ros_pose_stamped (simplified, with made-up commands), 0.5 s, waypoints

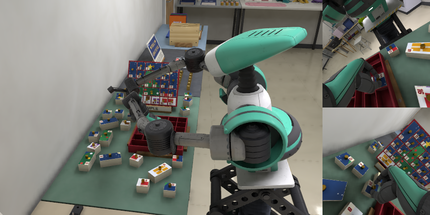R 582 -382 50, 0 0 -100, 18 -98 0, 9, tips 15 30 124, 15 64 125, 7 44 74, -10 40 66, -21 39 59. L 409 -125 55, 2 1 -100, 98 17 2, 1, tips 15 -35 125, 16 -58 125, 7 -44 68, -10 -42 60, -22 -40 54. Base. Camera 214 1015 826, 13 -88 -46, -99 -15 0
right_pose: {position: {x: 0.5820, y: -0.3821, z: 0.0499}, orientation: {x: 0.996, y: 0.091, z: 0.001, w: 0.001}}
right_gripper: {position: 0.0092}
right_thumb: {thumb_x: 0.0150, thumb_y: 0.0298, thumb_z: 0.1240}
right_index: {index_x: 0.0151, index_y: 0.0643, index_z: 0.1251}
right_middle: {middle_x: 0.0065, middle_y: 0.0437, middle_z: 0.0739}
right_ring: {ring_x: -0.0098, ring_y: 0.0402, ring_z: 0.0659}
right_little: {little_x: -0.0211, little_y: 0.0393, little_z: 0.0592}
left_pose: {position: {x: 0.4089, y: -0.1249, z: 0.0545}, orientation: {x: 0.643, y: 0.766, z: 0.008, w: 0.004}}
left_gripper: {position: 0.0009}
left_thumb: {thumb_x: 0.0153, thumb_y: -0.0351, thumb_z: 0.1249}
left_index: {index_x: 0.0161, index_y: -0.0579, index_z: 0.1253}
left_middle: {middle_x: 0.0068, middle_y: -0.0441, middle_z: 0.0675}
left_ring: {ring_x: -0.0098, ring_y: -0.0416, ring_z: 0.0601}
left_little: {little_x: -0.0216, little_y: -0.0404, little_z: 0.0543}
base: {forward: 0.0000, left: 0.0000, turn_left: 0.000}

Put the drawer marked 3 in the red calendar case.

right_pose: {position: {x: 0.5826, y: -0.3821, z: 0.0504}, orientation: {x: 0.996, y: 0.091, z: 0.001, w: 0.001}}
right_gripper: {position: 0.0016}
right_thumb: {thumb_x: 0.0151, thumb_y: 0.0350, thumb_z: 0.1240}
right_index: {index_x: 0.0163, index_y: 0.0580, index_z: 0.1252}
right_middle: {middle_x: 0.0057, middle_y: 0.0439, middle_z: 0.0733}
right_ring: {ring_x: -0.0099, ring_y: 0.0403, ring_z: 0.0651}
right_little: {little_x: -0.0209, little_y: 0.0392, little_z: 0.0592}
left_pose: {position: {x: 0.4093, y: -0.1248, z: 0.0533}, orientation: {x: 0.643, y: 0.766, z: 0.008, w: 0.004}}
left_gripper: {position: 0.0032}
left_thumb: {thumb_x: 0.0154, thumb_y: -0.0329, thumb_z: 0.1249}
left_index: {index_x: 0.0157, index_y: -0.0596, index_z: 0.1249}
left_middle: {middle_x: 0.0067, middle_y: -0.0439, middle_z: 0.0681}
left_ring: {ring_x: -0.0099, ring_y: -0.0413, ring_z: 0.0604}
left_little: {little_x: -0.0211, little_y: -0.0399, little_z: 0.0547}
base: {forward: 0.0001, left: -0.0001, turn_left: 0.000}
